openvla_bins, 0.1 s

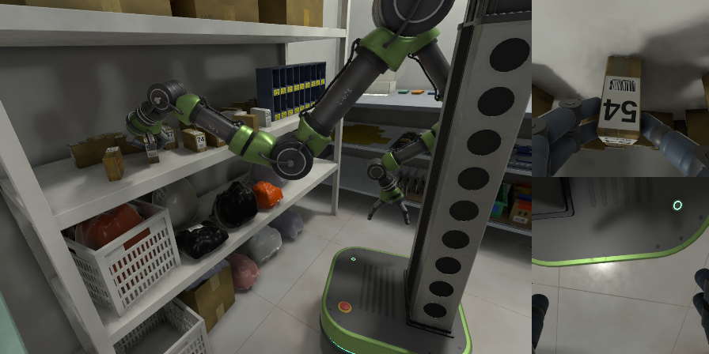R 526 179 1148, 6 91 41, -92 -11 38, 126, tips 0 -75 146, 12 74 147, -12 74 147. L -364 -103 838, -26 37 89, -91 22 -35, 27, tips 0 22 145, 12 -23 146, -12 -23 146. Base. Camera 1114, -6 -91 -41

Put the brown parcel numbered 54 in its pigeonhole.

128 128 128 128 128 128 255 128 128 128 128 128 128 128 128 128 128 128 128 128 128 128 25 128 128 128 128 128 128 128 128 128 128 128 128
